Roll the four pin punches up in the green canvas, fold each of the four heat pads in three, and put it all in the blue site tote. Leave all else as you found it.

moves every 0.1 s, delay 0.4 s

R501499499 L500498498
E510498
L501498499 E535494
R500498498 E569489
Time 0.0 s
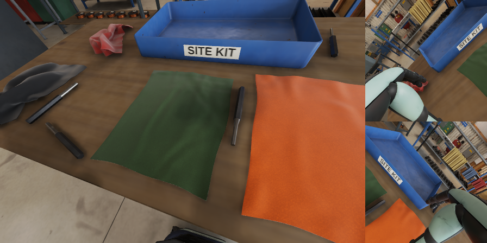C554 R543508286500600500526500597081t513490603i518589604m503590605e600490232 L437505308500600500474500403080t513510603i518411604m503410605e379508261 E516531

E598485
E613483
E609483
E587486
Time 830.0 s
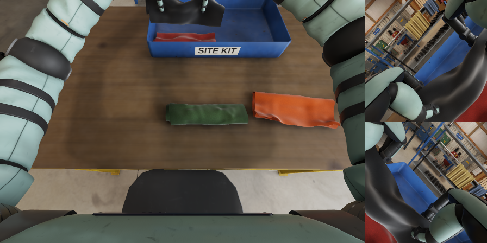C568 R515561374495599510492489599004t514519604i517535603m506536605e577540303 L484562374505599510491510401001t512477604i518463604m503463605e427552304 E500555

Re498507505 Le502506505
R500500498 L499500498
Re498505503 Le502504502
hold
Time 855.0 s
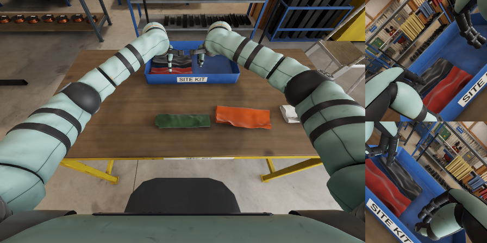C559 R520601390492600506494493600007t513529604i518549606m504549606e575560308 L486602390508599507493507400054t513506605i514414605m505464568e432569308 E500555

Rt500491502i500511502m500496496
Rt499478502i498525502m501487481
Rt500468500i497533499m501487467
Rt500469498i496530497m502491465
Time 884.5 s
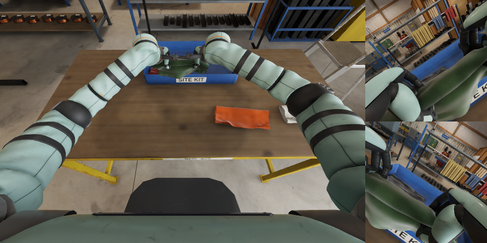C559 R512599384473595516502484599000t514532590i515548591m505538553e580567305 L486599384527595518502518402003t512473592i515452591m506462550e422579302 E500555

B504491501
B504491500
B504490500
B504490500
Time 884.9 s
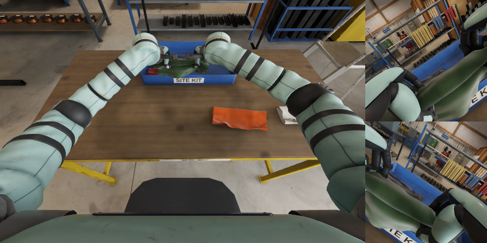C559 R512599384473595516502484599000t514532590i515548591m505538553e580567304 L486598384527595518502518402003t512473592i515452591m506462550e422579301 E500555

B503491500
B503492500
R499497497 B503493501
B503494501
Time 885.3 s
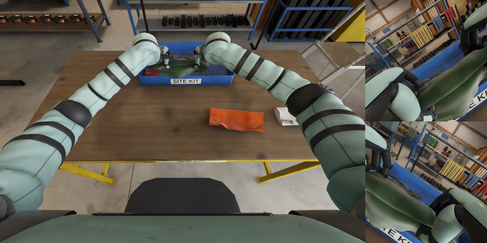C559 R512599384473595516502484599000t514532590i515548591m505538553e580567304 L486598384527595518502518402003t512473592i515452591m506462550e422579301 E500555

B502494500
B502495500
B501497500
B501498500
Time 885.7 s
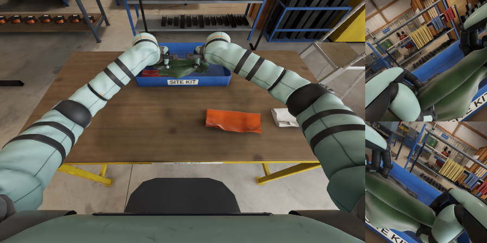C559 R511599384472595516502484599000t514532590i515548591m505538553e580567304 L486598384526595518502518402003t512473592i515452591m506462550e422579301 E500555

hold
hold
B500498500
B501497500
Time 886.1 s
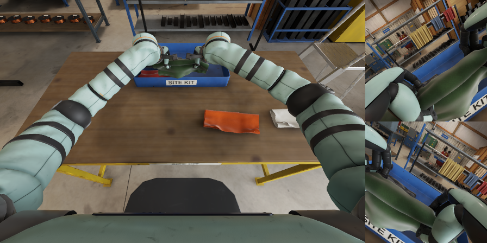C559 R511599384472595516502484599000t514532590i515548591m505538553e580567304 L486598384527595518502518402003t512473592i515452591m506462550e422579301 E500555

B502496500
B502494500
B502493500
B503492500
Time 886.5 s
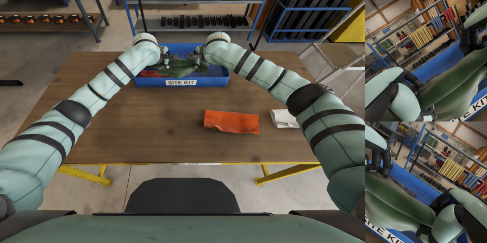C559 R512599384473595516501484599000t514532590i515548591m505538553e580567304 L486598384527595518502518402003t512473592i515452591m506462550e423579301 E500555

B504492500
B504492501
B503491501
B503490500
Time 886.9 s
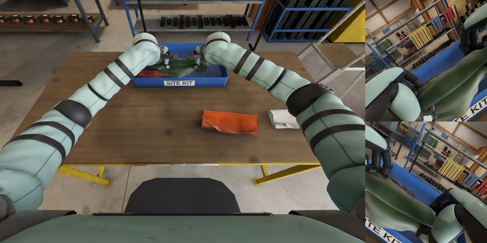C559 R512599384473595516502484599000t514532590i515548591m505538553e580567304 L486598384527595518502518402003t512473592i515452591m506462550e422579301 E500555

B504490500
B504491500
B504491500
B503492500
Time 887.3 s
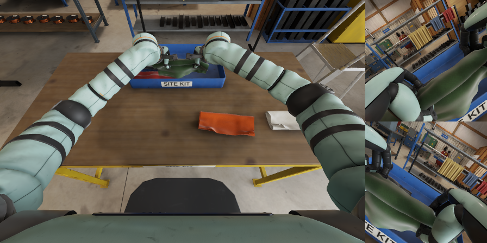C559 R512599384473595516502484599000t514532590i515548591m505538553e580567304 L486599384527595518502518402003t512473592i515452591m506462550e422579301 E500555

B503493500
B503493500
B502494501
B501495501
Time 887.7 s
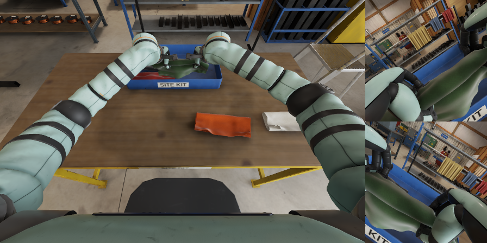C559 R512599384472595516502484599000t514532590i515548591m505538553e580567304 L486598384527595518502518402003t512473592i515452591m506462550e422579302 E500555

B501497500
B501498500
hold
hold
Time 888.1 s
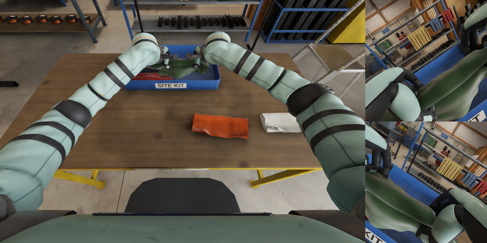C559 R512599384472595516502484599000t514532590i515548591m505538553e580567304 L486598384527595518502518402003t512473592i515452591m506462550e422579301 E500555

B501498500
B502496500
B502496500
B502495500
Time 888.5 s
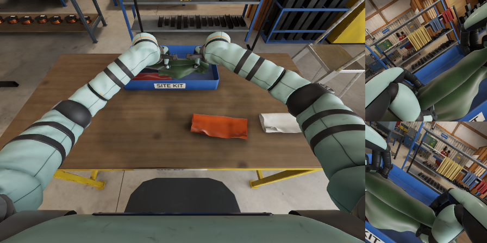C559 R512599384472595516502484599000t514532590i515548591m505538553e580567304 L486598384527595518502518402003t512473592i515452591m506462550e422579301 E500555

B502493500
B503492500
B504491500
B504491500
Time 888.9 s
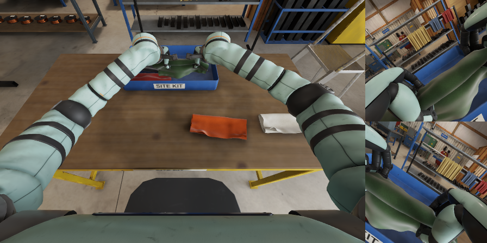C559 R512599384473595516502484599000t514532590i515548591m505538553e580567305 L486598384527595518502518402003t512473592i515452591m506462550e422579302 E500555

B503491500
B503491501
B504491501
B504491500
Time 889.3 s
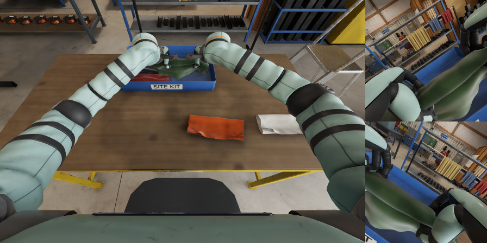C559 R512599384473595516502483599000t514532590i515548591m505538553e580567305 L486598384527595518502518402003t512473592i515452591m506462550e422579302 E500555

B503491500
B503492500
B503493500
B502494500
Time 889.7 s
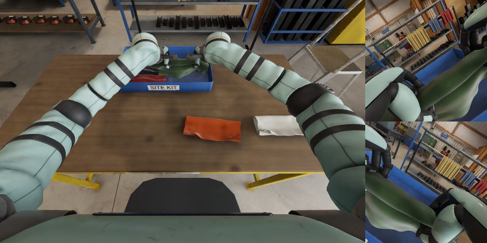C559 R512599384473595516502484599000t514532590i515548591m505538553e580567305 L486598384527595518502518402003t512473592i515452591m506462550e422579302 E500555

B502495500
B502496500
hold
hold
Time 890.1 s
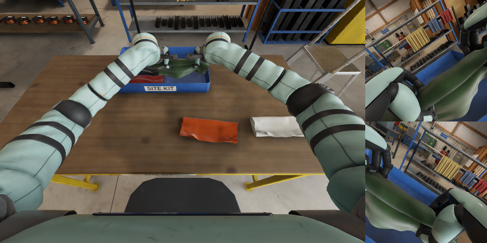C559 R511599384472595516502484599000t514532590i515548591m505538553e580567304 L486598384527595518502518402003t512473592i515452591m506462550e422579301 E500555

hold
B500499500
hold
hold
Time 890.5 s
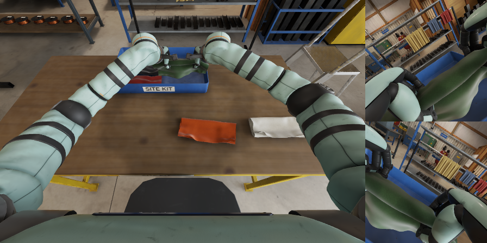C559 R511599384472595516502484599000t514532590i515548591m505538553e580567304 L486598384527595518502518402003t512473592i515452591m506462550e422579301 E500555

hold
hold
hold
L499496498
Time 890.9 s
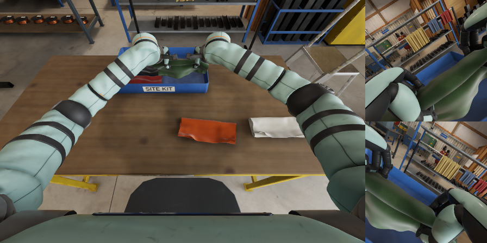C559 R512599384473595516502484599000t514532590i515548591m505538553e580567304 L486598384527595518502518402003t512473592i515452591m506462550e422579302 E500555

R500497498
Re499503503 L500496498e501502503
Re500506504 Le500506505
Re501507505 L500496498500500500500e500508506
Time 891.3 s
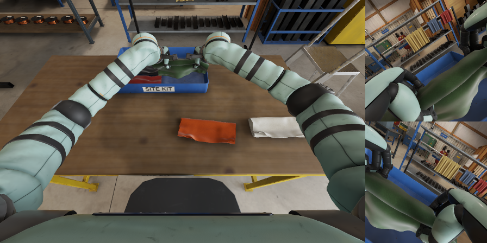C559 R512599384473595516502484599000t514532590i515548591m505538553e580567304 L486598384527595518502518402003t512473592i515452591m506462550e422579301 E500555

R500496499e501507505 Le500508507
Re501509506 Le500509508
Re501510507 L500495498e500510509
R500496498e502511508 Le500511510
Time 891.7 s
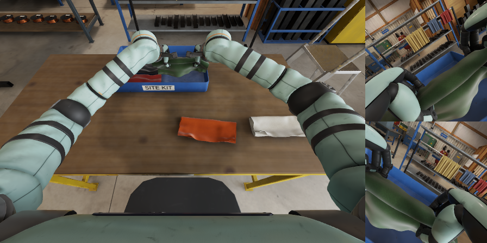C559 R512597383473595516502484599000t514532590i515548591m505538553e580567305 L485596383526595518502518402003t512473592i515452591m506462550e422578302 E500555

Re501512509 Le500512511
R500497498e501513509 Le501513511
Re501512509 Le501513511
Re501511509 L500495498e501512512
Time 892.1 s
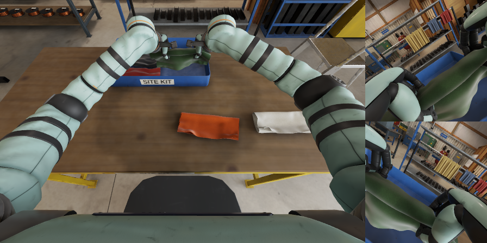C561 R512589380473595516502484599000t514532590i515548591m505538553e582563304 L486589380526595518501518402003t513473592i515452591m506462550e421575301 E500555

Re501512510 Le501512512
Re500512510 Le502513512
Re500512510 Le502512512
R500498498e499512509 L500497498e502511512
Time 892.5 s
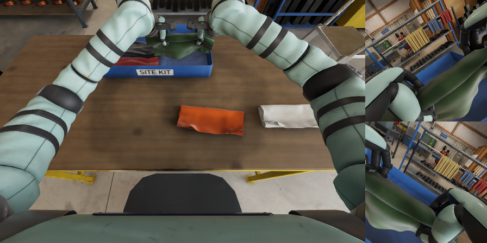C563 R512578375473595516502483599000t514532590i515548591m505538553e583558302 L486578375526595518501518402003t513473592i515452591m506462550e421571301 E500555

Re499511509 L500497498e502510511
R499498498e499508508 Le502508509
Re498507506 L500497498e502506507
R500498498e498506505 Li503512492e502505506
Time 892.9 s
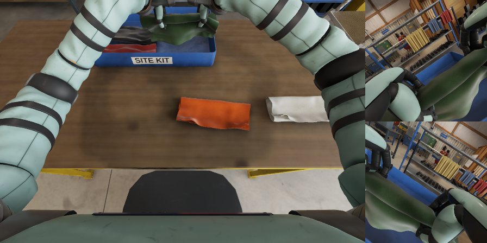C566 R512567370472595516502483599000t514532590i515548591m505538553e584552301 L485567370526595518501518402003t513473592i515452591m506462550e421566301 E500555

R500499498e498505504
hold
hold
hold
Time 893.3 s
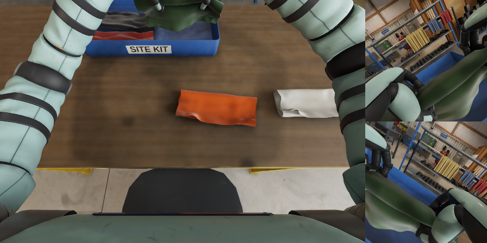C568 R512559365473595516502483599000t514532590i515548591m505538553e584548300 L485559365526595518501518402003t513473592i515452591m506462550e421562300 E500555

hold
hold
hold
hold
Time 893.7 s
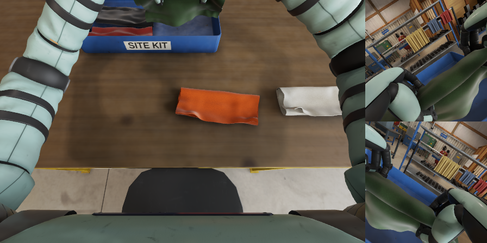C568 R512557364473595516502483599000t514532590i515548591m505538553e584546299 L486556364526595518501518402003t513473592i515452591m506462550e421560300 E500555

hold
R499499502 L500498503
R499499508 L499498508
R499500513 L499498512
R499500516 L499499515
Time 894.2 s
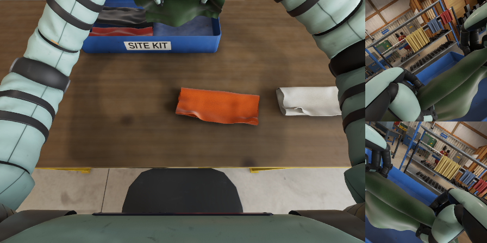C568 R512557364473595516502484599000t514532590i515548591m505538553e584547300 L485557364526595518501518402003t513473592i515452591m506462550e421561300 E500555

R499501516500499500500 L500500516
R499501516 L500501516
R499502516 L500501516
R499503515 L500501515
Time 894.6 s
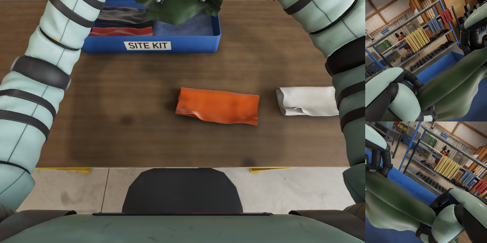C568 R511558368473595516501484599000t514532590i515548591m505538553e582547300 L485557368526595518501518402003t513473592i515452591m506462550e422560301 E500555

R499503515 L500502515
R499503515 L500503515
R499504516 L500503516
R499505516 L501504516t504480488
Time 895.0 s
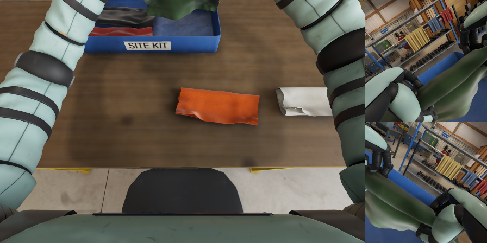C568 R511559376472595515500484599000t514532590i515548591m505538553e578547302 L485559376526595518501518402003t513473592i515452591m506462550e425558302 E500555

R500507516 L501505516
R500508515 L501506515
R500508513 L502507512
R500509510 L501508510
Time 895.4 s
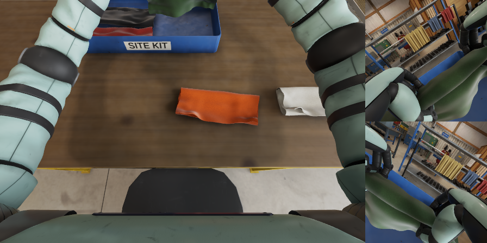C568 R511561384472595515500484599000t514532590i515548591m505538553e573547303 L485561384526595518501518402003t513473592i515452591m506462550e429557303 E500555

R500511507 L501509508
R500512505 L501510505
R499512502 L500510502
R499511500 L500510500
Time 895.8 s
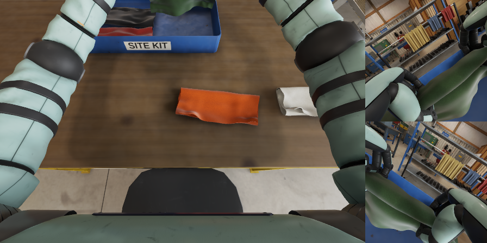C568 R511566392472595515501485599000t514532590i515548591m505538553e567547304 L485566391526595518501518402003t512472592i515452591m506462550e433555303 E500555

R500508499 L501508499
R500505499 L501504498
R500502498 L501500498500500499500
hold
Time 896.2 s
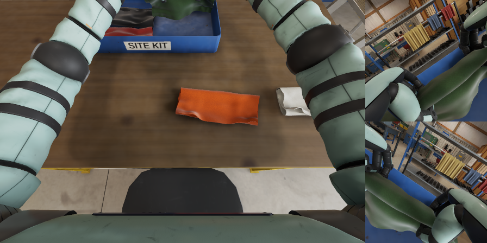C568 R511572395472595515500484599000t514533590i515548591m505538553e564549304 L485572395526595518501518402003t512472592i515452591m506462550e435556303 E500555

Ri503488492
R499497497
hold
hold
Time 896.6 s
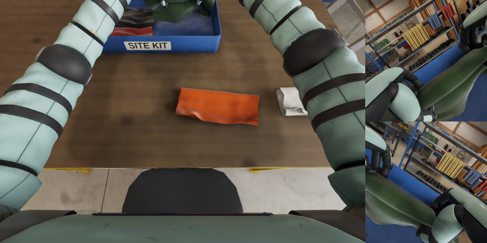C568 R511575396472595515501484599000t514533589i516547591m505538553e564550304 L485575396527595518501518402002t512472592i515452591m506462550e436557303 E500555

hold
hold
Rt503514492
hold
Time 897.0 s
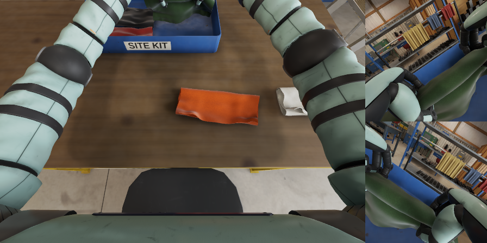C568 R511575396472595516501484599000t514533590i516546591m505538553e564550304 L485575396527595518501518402002t512472592i515452591m506462550e436557303 E500555

hold
hold
hold
hold
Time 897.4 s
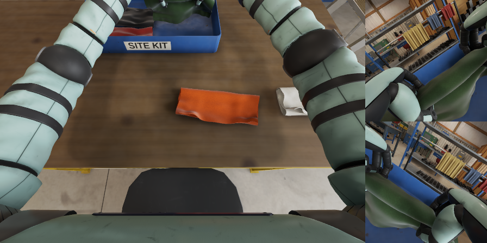C568 R511575396472595516501484599000t514533590i516546591m505538553e564550304 L485575396527595518501518402002t512472592i515452591m506462550e436558303 E500555

hold
hold
hold
hold
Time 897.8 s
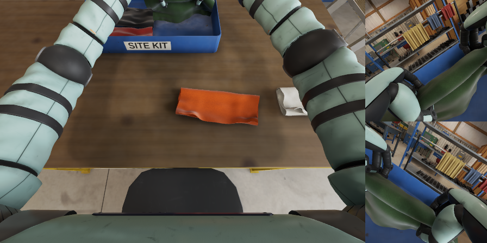C568 R511575396472595516501484599000t514533590i516546590m505538553e564550304 L485575396527595518501518402002t512472592i515452591m506462550e436558303 E500555

Ri503488493
hold
hold
hold
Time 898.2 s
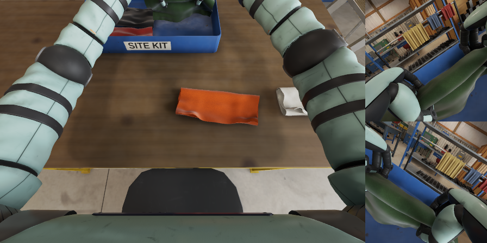C568 R511575396472595516501484599000t514533590i516546590m505538553e564550304 L485575396527595518501518402002t512472592i515452591m506462550e436558303 E500555

Rt503515491i503488492 L500496497
hold
hold
hold
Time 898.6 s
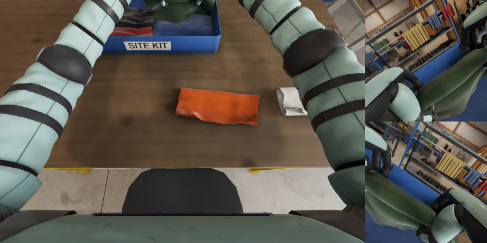C568 R511575396472595516501484599000t514533590i516546591m505538553e564550304 L485575396527595518501518402002t512472592i515452591m506462550e436558303 E500555

hold
hold
hold
hold
hold
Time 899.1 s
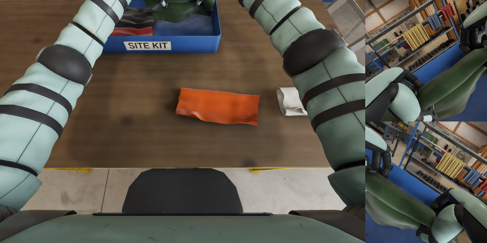C568 R511575396472595516501484599000t514533590i516546591m505538553e564550304 L485575396527595518501518402002t512472592i515452591m506462550e436558303 E500555

hold
hold
hold
hold
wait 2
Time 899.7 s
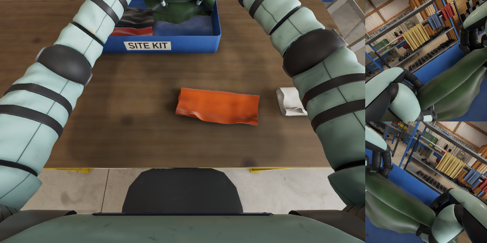C568 R511575396472595516501484599000t514533590i516546591m505538553e564550304 L485575396527595518501518402002t512472592i515452591m506462550e436558303 E500555

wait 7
R499498496 L500497496
R499499494 L500498494
R499500493 L500499493
R499501493 L499500492
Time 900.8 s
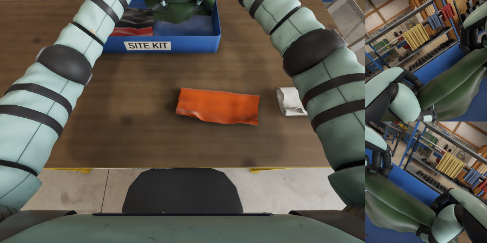C568 R511575396472595516501484599000t514533590i516546591m505538553e564550304 L485575396527595518501518402002t512472592i515452591m506462550e436558303 E500555

R499501492 L499500492
R499501492 L500500492
R499501492 L500500492
R499501492 L500500492
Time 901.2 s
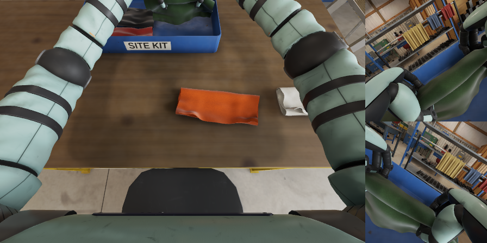C568 R511576395472595516501484599000t514533590i516546591m505538553e565551303 L485576394527595518501518402002t512472592i515452591m506462550e435559303 E500555

R499501492 L500499492
R500501491 L500500492
R500501492 L500500492
R500501492 L501500492
